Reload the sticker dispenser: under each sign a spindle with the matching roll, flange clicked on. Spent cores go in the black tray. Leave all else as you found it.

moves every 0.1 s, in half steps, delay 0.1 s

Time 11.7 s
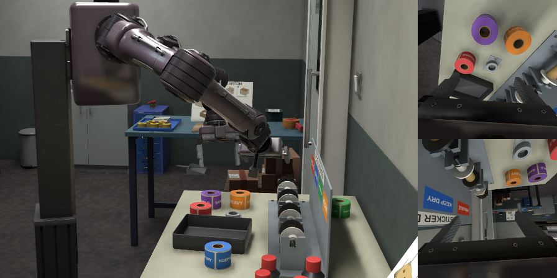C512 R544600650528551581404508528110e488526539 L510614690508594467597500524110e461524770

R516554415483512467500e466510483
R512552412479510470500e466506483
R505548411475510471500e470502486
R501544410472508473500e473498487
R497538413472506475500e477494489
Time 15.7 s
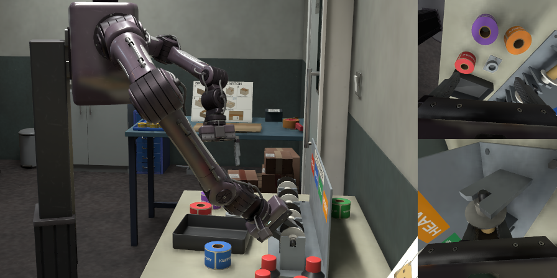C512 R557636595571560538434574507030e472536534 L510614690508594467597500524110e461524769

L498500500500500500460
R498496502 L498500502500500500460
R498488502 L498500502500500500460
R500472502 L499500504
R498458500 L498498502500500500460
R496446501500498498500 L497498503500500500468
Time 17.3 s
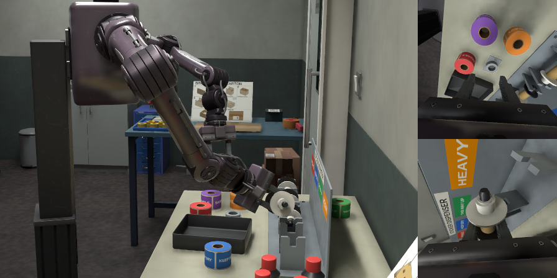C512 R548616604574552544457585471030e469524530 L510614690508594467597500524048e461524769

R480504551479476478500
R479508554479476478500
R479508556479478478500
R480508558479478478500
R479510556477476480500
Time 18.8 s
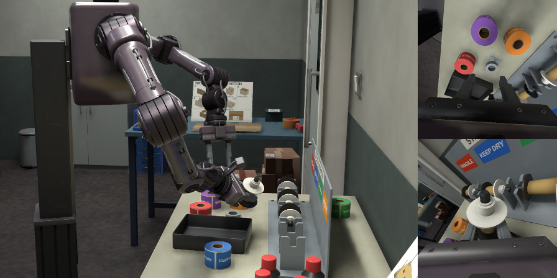C512 R532623648565542564543549424030e475551544 L510614691508594467597500524048e461524769

R477510556479476478500
R477510554479478480500
R479510554479478480500
R479510554479476480500
R480512551479478480500
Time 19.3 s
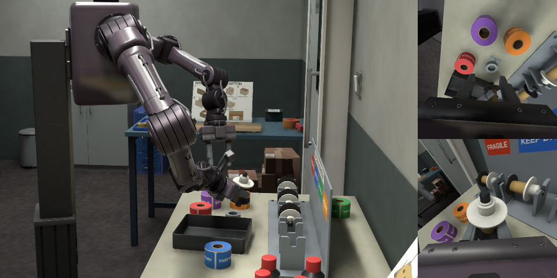C512 R527627664559543569567523429030e479557552 L510614691508594467597500524048e461524769

R481516545482480481500
R485518534485484487500
R489520525490488490500
R493518514495494495500
R495512503498498498500
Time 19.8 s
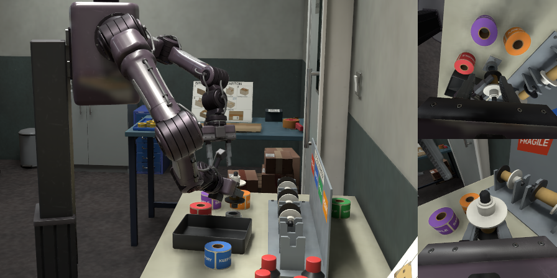C512 R523632675553545572580501440030e482562560 L510614691508594467597500524048e461524769

R496506499
hold
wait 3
R500498498
R499498496
hold
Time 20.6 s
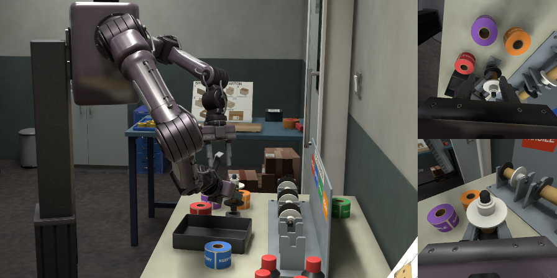C512 R522634676553546572581500441030e482563561 L510614691508594467597500524048e461524769

hold
hold
R498502498 L504500489
R498506498 L511502475
R495514497 L520504453
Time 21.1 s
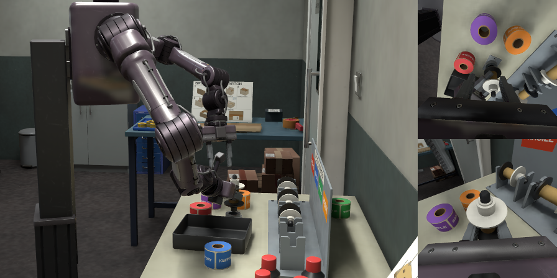C512 R522634675553546572581500441030e482563560 L511614689508594467597500524048e462525769

R493518497500500498500 L531508436
R495522497 L532518432
R498522498 L528526439
R498518498 L518536459e528520459
R496510501 L508542480e515516474
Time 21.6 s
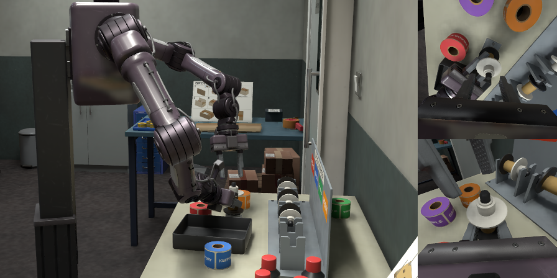C512 R522640675553545572581500441030e481565563 L519620673508594467597500523048e474530756

L501542494
L498534500498500498460
R498500500 L498522502498500498460
L498512502500498500460
hold
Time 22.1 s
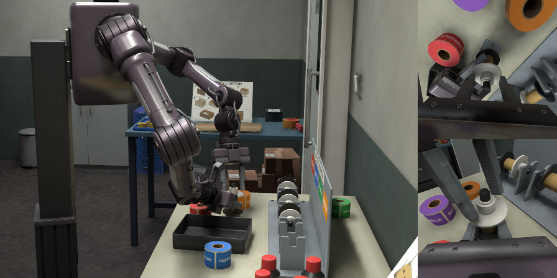C512 R522641675553545572581499441030e481566563 L520629672508594466597500524048e476534752

L498500498500500500460
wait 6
L498498500
R498500500 L498496500
R498502500 L498492500
L498484500
R498504498 L498474498
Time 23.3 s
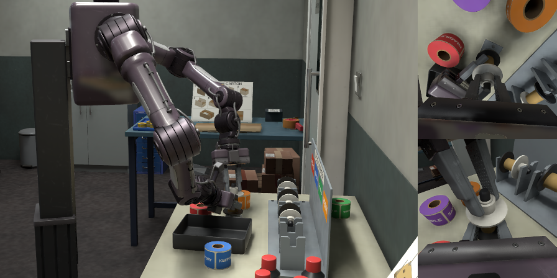C512 R522641675553545572581500441030e481566563 L520629672508594467597500524027e476534752

L498464498
L498456500
L497458503
L494454510
L488450519
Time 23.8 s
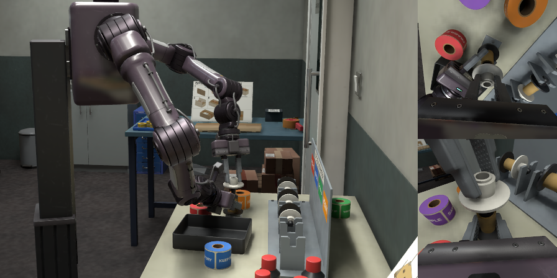C512 R522641675553545572580499441030e481566563 L520620672508594466597500524027e475531754

R498500500 L479448537e481464535
R498500500500500500507 L469448554e465464548
L461448568e447468559
R498498500 L456450579
L454450582
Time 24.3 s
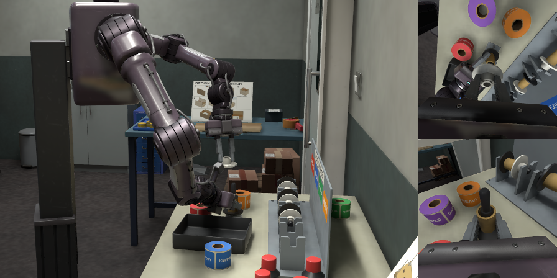C512 R522641675553545572581500441030e481566563 L514606683508594466597500524026e467522766

L454452580
L458456571
L466464559
L476476540
L487484523
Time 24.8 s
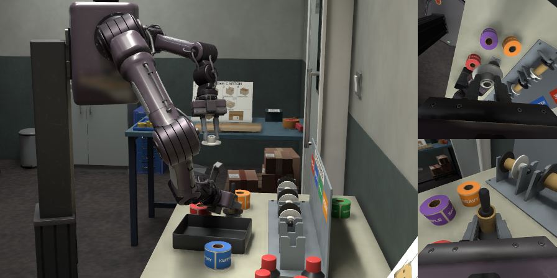C512 R521641675553545572581499441030e481566563 L502594704508594466597500524026e446515779

L494492510
L498498500
hold
hold
hold
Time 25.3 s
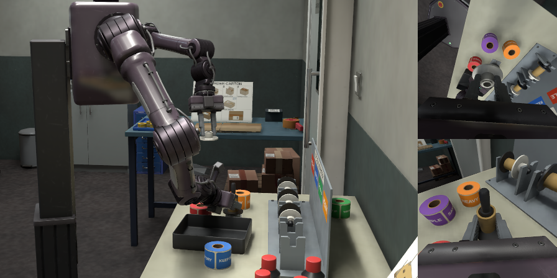C512 R522641675553545572581500441030e481566563 L501592707508594466597501524026e442514780

hold
R498490498
R498480498
R500462500 L498498498
R500444500
R498428498
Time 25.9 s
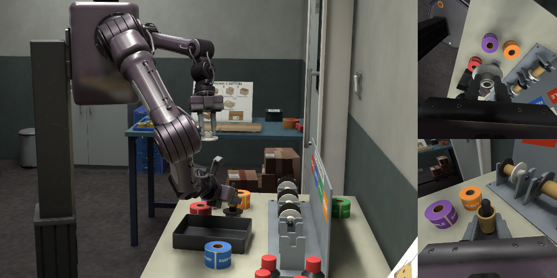C512 R522635675553545572580499441030e481564561 L501592707508594466597501524026e442514780

R497420497
R497424495498500502500
R497436488495500503500
R496460474487498507500
R495482458482496512500e514452468
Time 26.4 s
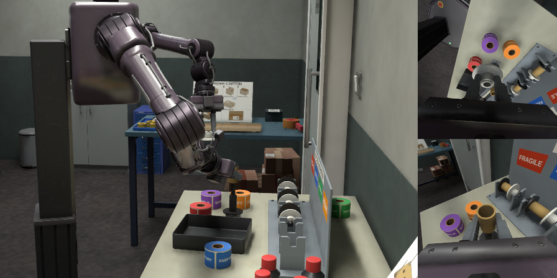C512 R521616673552549570581499441030e483556553 L501592707508594466597500524026e442514780

R492504444477496517500
R490518437472496520500
R491524430470496521500
R491526428468496521500
R489526431468496521500
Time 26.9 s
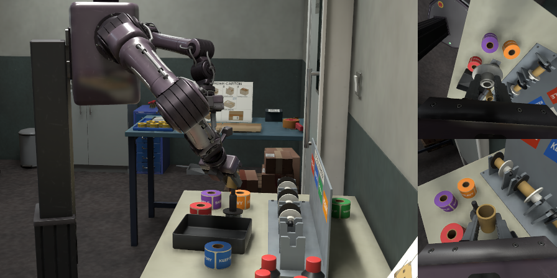C512 R520619656539573556583499444030e485543544 L501592707508594466597501524026e442514780

R489524431468496521500
R491524428468496521500
R491524428468496521500
R491522428468496521500
R489522429468496521500
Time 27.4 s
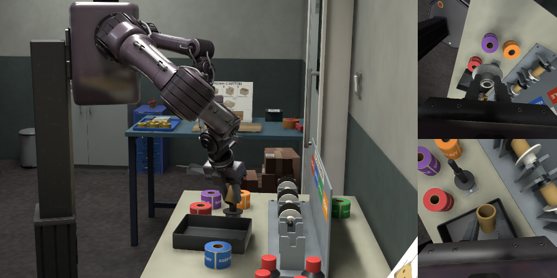C512 R518626637522592532585498448030e488536543 L501592707508594466597500524026e442514780

R489522431470496521500
R488524435471496519500
R488530445475498516500
R492538461482498512500
R495546477490498508500
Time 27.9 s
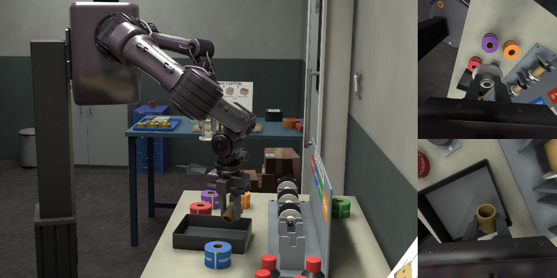C512 R516633619505600507587499450030e492537547 L501592707508594466597500524026e442514780

R496554489495498503500
R497552497498500500500
R498544498
R498530500
R498518500500500500514
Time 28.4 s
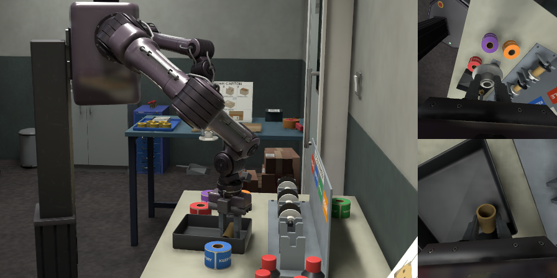C512 R515647617502600503587500451030e493542551 L501592707508594466597500524026e442514780

hold
hold
hold
hold
hold
